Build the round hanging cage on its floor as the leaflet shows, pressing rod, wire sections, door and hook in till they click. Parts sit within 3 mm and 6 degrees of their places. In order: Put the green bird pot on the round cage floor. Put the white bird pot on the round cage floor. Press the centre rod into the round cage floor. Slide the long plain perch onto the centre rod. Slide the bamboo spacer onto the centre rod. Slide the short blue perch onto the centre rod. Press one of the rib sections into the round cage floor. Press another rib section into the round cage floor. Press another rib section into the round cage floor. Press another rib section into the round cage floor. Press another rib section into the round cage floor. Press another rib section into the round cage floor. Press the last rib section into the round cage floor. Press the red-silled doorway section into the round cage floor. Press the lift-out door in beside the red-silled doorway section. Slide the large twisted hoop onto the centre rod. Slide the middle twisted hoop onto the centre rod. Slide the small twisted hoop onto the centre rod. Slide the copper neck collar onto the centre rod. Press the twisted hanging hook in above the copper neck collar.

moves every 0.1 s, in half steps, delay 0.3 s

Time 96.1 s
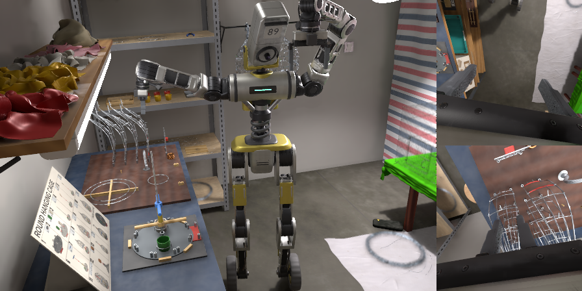C523 R394641708487599496516498401026e421574641 L576569577500600500600500498110e619537630

hold
hold
R495518496
R490538494
R489550497502500499500
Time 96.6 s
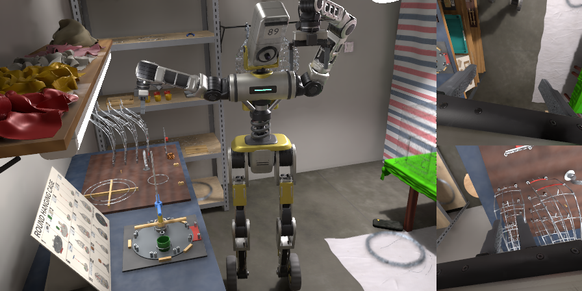C523 R393641711485599496521499402026e420575644 L576569577500600500600500498110e619537630

R490548499
R495534499
R499516498
R499506498
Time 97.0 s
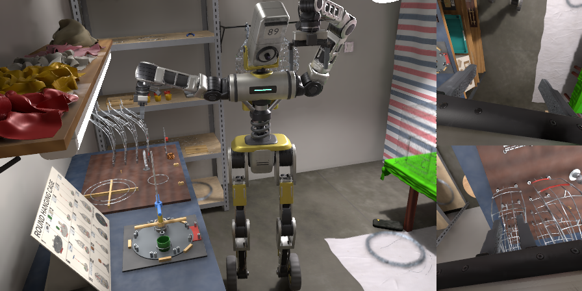C523 R391649710485599497521500402026e419577644 L576569577500600500600500498110e619537630

hold
hold
R500500500500500500474
hold
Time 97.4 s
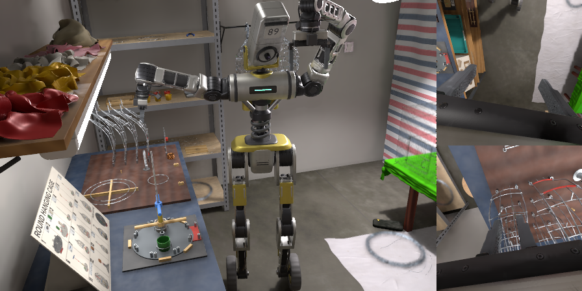C523 R391653710485599497521500402026e419578645 L576569577500600500600500498110e619537630

hold
hold
hold
hold
R498482501
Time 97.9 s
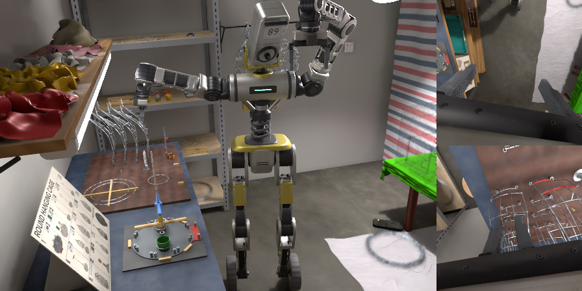C523 R391653710485599497521500402021e419578645 L576569577500600500600500498110e619537630

R501460502
R519440505e510478494
R542430508
R559418510498506501500
R568408510498512501500
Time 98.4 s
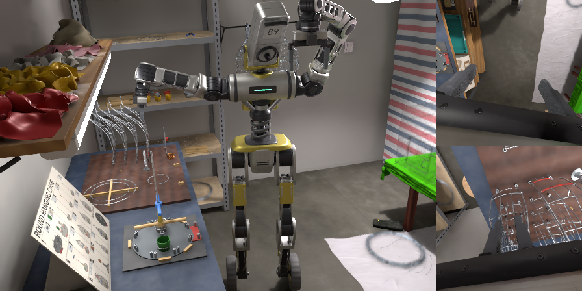C523 R391649710485599497521500402021e419577644 L575569577500600500600500498110e619537630

R566400503500522500500
R558400497500528500500
R549418493500530500500
R542444492500528500500
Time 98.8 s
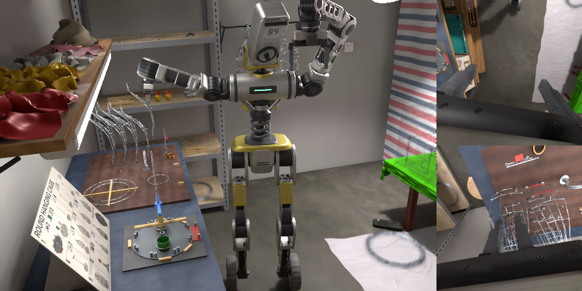C523 R402631712484599497516500401021e422572642 L576569577500600500600500498110e619537630

R523472496500518500500
R506492499
R500500500
hold
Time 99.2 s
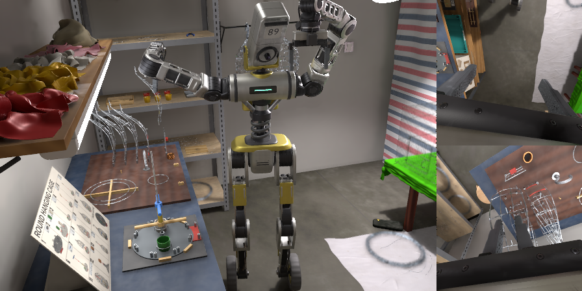C523 R413613711483599501495500400021e425568638 L576569577500600500600500498110e619537630

hold
B505500504
B515500511
B526500519
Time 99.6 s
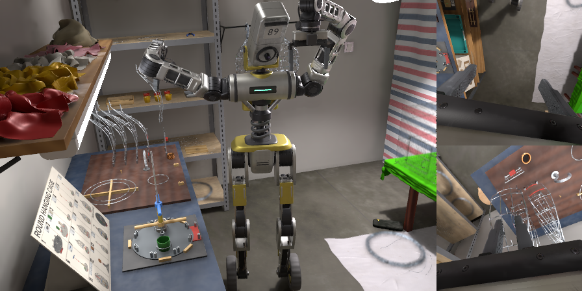C523 R414612710483599501492500400021e425568638 L576569577500600500600500498110e619537630

B535501526
B544502532
R501498497 B551502538
L503500498 B557502543
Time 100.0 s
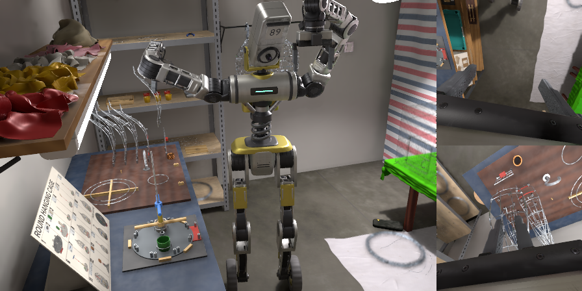C523 R413612698483599500497500400021e426568629 L579569571500600500600500502110e621537626

R500500496 B562502547
B566503549
B568503550
B568503550
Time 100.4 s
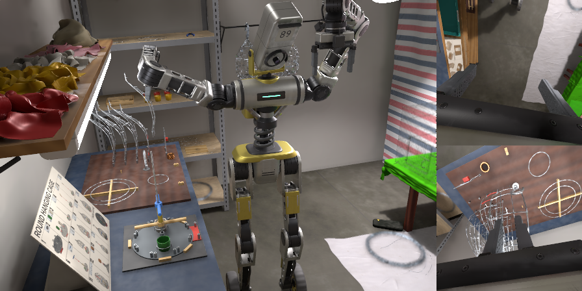C523 R412612658483599499509500400021e433568594 L592569553500600500599500514110e626537614

B565503549
B562503547
B557503543
B551502539
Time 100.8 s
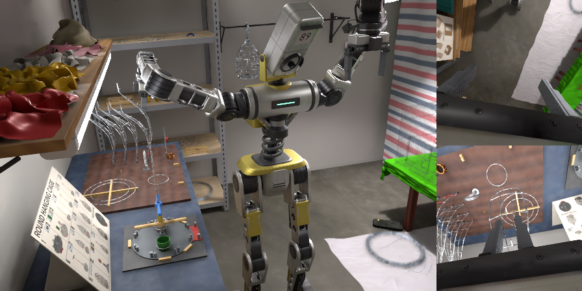C523 R417612608484599496524500403021e448568549 L612569532500600500596500529110e636537598

B544501533
B535501526
L497500502 B526501519
R499500505 B516500512
